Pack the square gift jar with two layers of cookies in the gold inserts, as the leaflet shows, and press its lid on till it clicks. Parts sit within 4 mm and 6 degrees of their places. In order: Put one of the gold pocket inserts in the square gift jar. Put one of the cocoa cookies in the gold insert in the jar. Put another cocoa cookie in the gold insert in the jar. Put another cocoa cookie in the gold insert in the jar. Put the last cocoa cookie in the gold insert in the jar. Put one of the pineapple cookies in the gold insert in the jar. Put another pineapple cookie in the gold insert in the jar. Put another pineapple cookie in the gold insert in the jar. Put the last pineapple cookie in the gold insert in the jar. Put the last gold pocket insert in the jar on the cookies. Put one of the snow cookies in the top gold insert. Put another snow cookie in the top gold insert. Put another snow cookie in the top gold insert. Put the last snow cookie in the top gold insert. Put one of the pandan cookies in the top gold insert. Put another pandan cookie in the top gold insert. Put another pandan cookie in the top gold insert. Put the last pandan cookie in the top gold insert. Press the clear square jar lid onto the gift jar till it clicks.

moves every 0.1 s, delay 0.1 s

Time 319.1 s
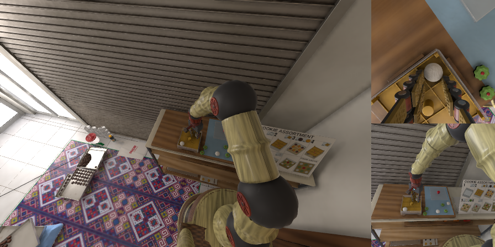C556 R515715372505600504567500426030e525564311

hold
hold
hold
hold
hold
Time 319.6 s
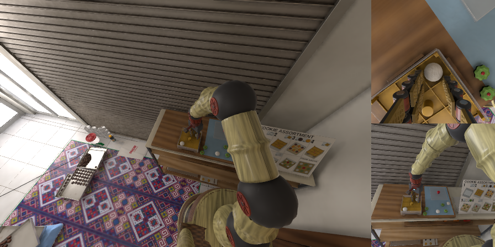C556 R515715372505600505567500426035e525564311

hold
R499491501
R501480501
R509473500
R520477497500499500500
R532485495499493500500
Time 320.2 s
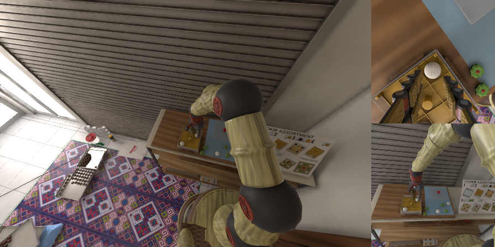C556 R517707372505600505567501426035e529558306

R540494493498486500504
R544500493498482500500
R544501493498480500500
R543501493498480500500
R543501493498480500500
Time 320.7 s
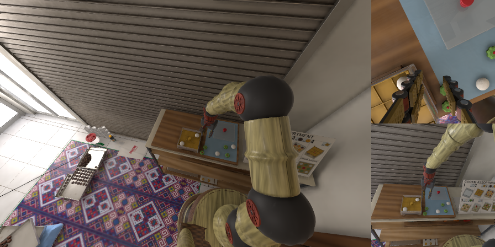C556 R538704368502600504584500446036e540554303

R544501493498480500500
R544502492498480500500
R544503493498480500500
R543505493498480500500
R543507493499480500500
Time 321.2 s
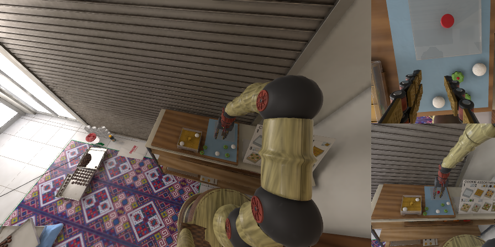C556 R561705364500600502598500479039e552554302

R542511493499481500500
R540518494499487499500
R535525495499493499500
R523528496499497499500
R512525499
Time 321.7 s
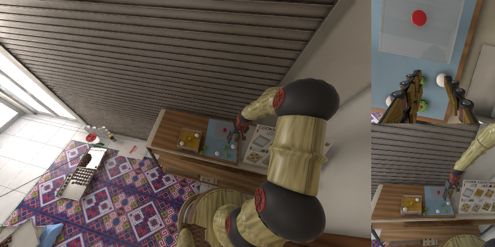C556 R581713360499600500600501503039e563560306

R503516500
hold
R499501501
hold
hold
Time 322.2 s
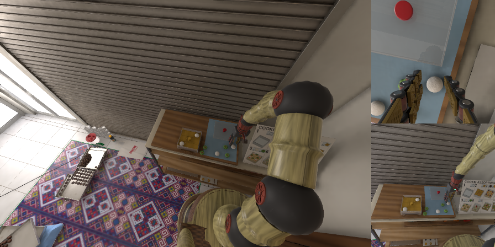C556 R583718360500600500600500503039e564562308

R500506502
R500511502
R500514502
R499512502
R499509502
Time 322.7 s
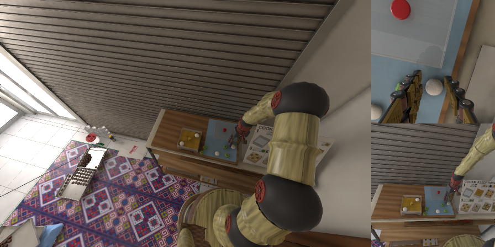C556 R584722360500600500600500503039e565565310

hold
R499502501
R499501501500500500487
hold
hold
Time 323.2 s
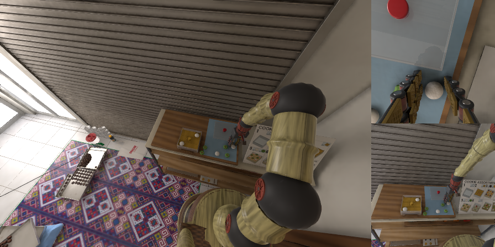C556 R584724360500600500600500503039e565566311

hold
hold
hold
hold
hold
R499491501
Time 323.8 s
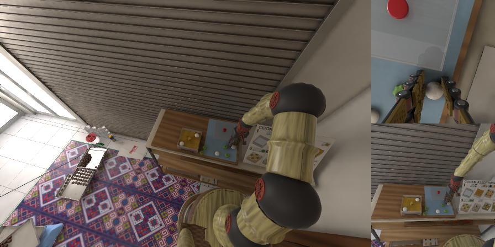C556 R584724360500600500600500503029e565566311

R498480501
R490466501
R480461500
R466465500499498500500
R455474500498495500500
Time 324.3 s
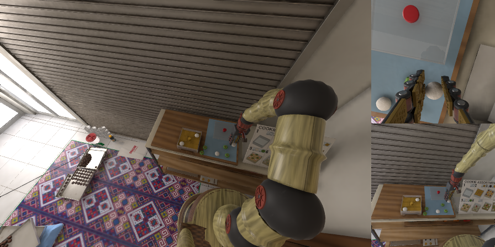C556 R580712360500600500600500503029e561558304

R447486500498493500500
R445493501498493500500
R444499499497492500500
R444500499497492500500
R443502499498492501500
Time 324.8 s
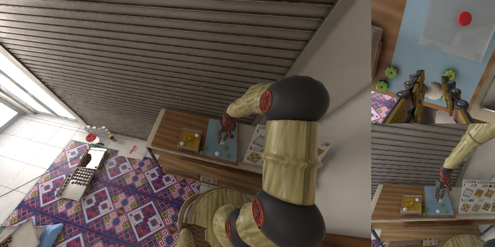C556 R552703359501600497599499515029e545552300

R443502499498492501500
R444502499498492501500
R444502500498492500500
R446503500498492501500
R450505500498493501500
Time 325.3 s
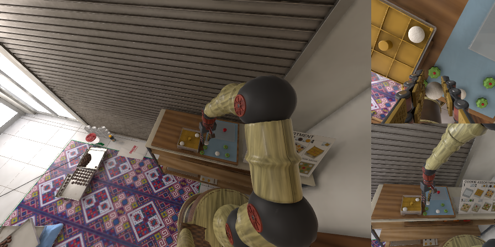C556 R525704358503600495596499529029e531554301

R462509500
R474512500
R487510501
hold
hold
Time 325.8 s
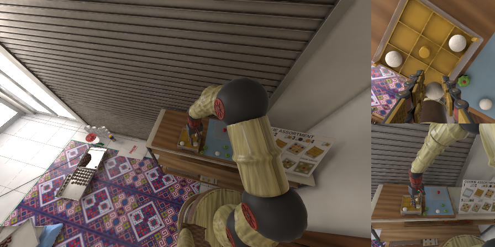C556 R511707357503600494594500533029e525556303

hold
R499510500
R498518500
R498522500
R499519502
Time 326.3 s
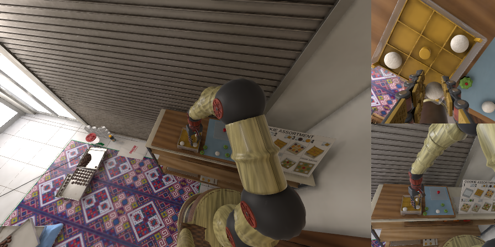C556 R511711357502600494594500533029e524560306

R500513501
R499507501500499500505
hold
hold
hold
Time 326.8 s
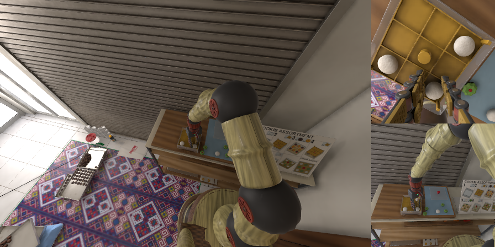C556 R511715357502600494594500534029e524562308

hold
hold
hold
hold
R500491501
R501480501
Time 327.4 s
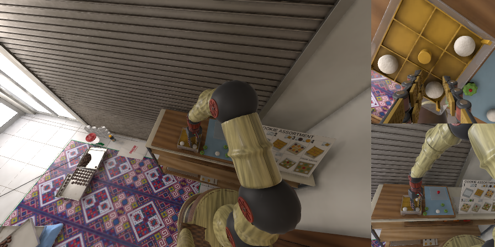C556 R511715357502600493594500534034e524561307

R509473498
R519477492500499500505
R534485487500493500500
R546494483501487501500
R552501480502484501500
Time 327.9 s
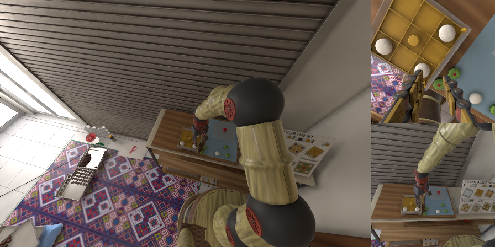C556 R521704353502600495592501540034e530553300

R552504479502484501500
R549507480502484501500
R546512481502485501500
R541519483502489500500
R535525486501493499500
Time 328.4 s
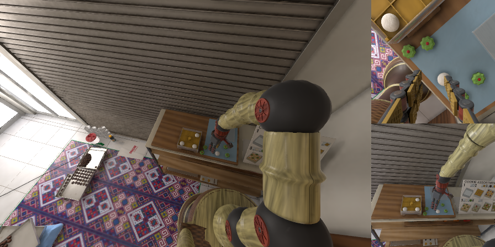C556 R549709342499600500577501564039e545550293

R523528491
R511526496
R503516499
hold
R499501501
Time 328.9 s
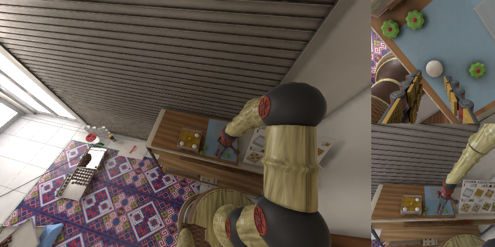C556 R555718339499600500575501566039e549555298

hold
R499503502
R499507503
R499511503
R499513502
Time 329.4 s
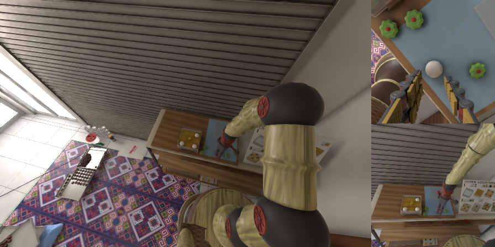C556 R555720339500600500575500566039e549556299

R499513502
R499509501
R499505501
R499502501
hold
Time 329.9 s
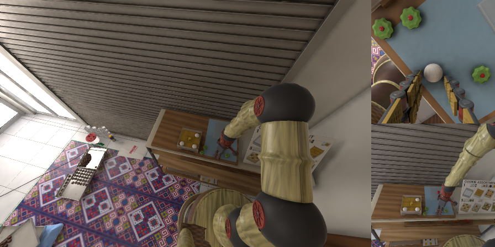C556 R555724339500600500575500566039e549559303

R499501501500499500487
R499501501
hold
hold
hold
hold
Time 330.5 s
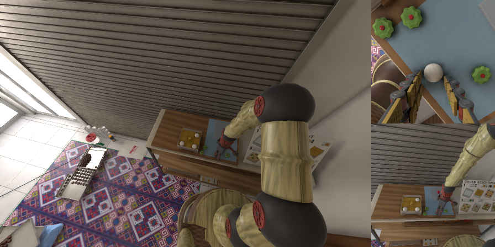C556 R555724339500600500574500567035e549559303

hold
hold
hold
hold
R498490501
R497478503
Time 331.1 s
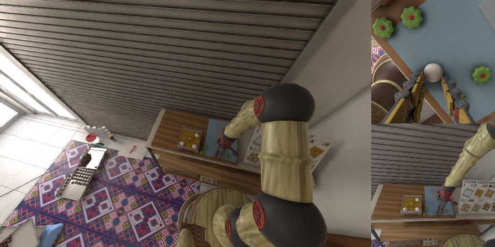C556 R555723339500600500574500567030e549558302

R489464509
R480459514
R467464524
R458476530500500501500
R452489534
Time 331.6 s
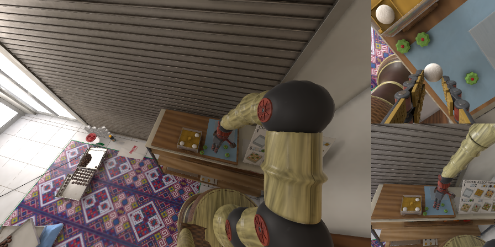C555 R544705348500600501574499567030e542549294

R451496535501500502500
R450500535502500503500
R449501535
R449502535502500503500
R449502535
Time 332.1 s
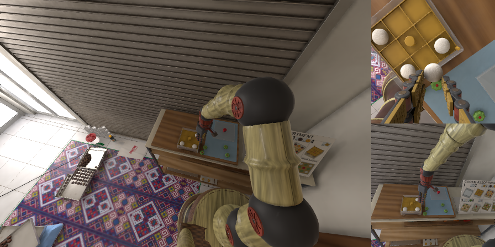C556 R519704364498600503575500567030e531554301

R452503533502500502500
R455504531502500502500
R465509524
R476512517
R488510510
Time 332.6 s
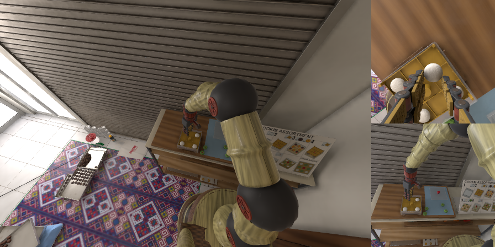C556 R500706376496600504575500567030e522561309

hold
hold
R499501501
R499503501
R498510502
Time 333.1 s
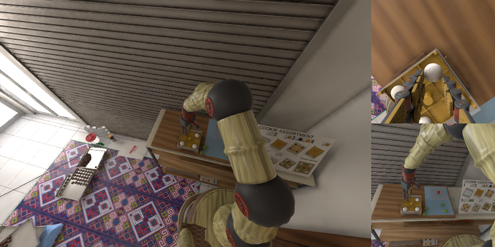C556 R499707377495600505575500567030e521562310

R498517502
R499521501
R499519501
R499513500
R499507501500500500510
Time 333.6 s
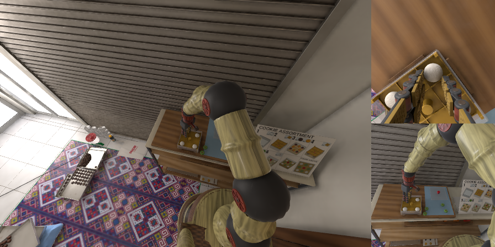C556 R498715377495600505575500567030e520566313

R499503501500500500505
hold
hold
hold
hold
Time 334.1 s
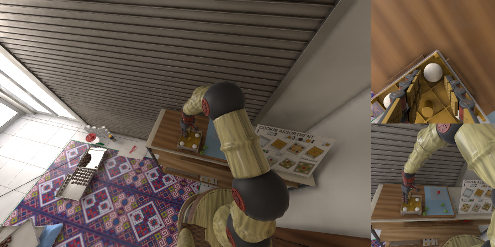C556 R498716377495600505575500567040e520567314

hold
hold
hold
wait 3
R499490501
R501479500
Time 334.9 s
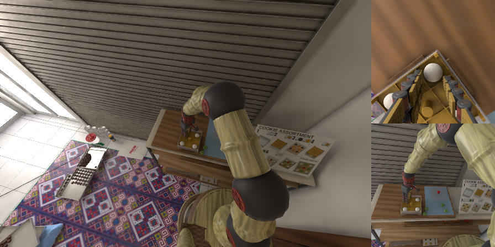C556 R498715377495600505575500567035e520566313

R511473498
R524477493500499500500
R539485489499494499500
R550494485499488498504
R555501483498484498500
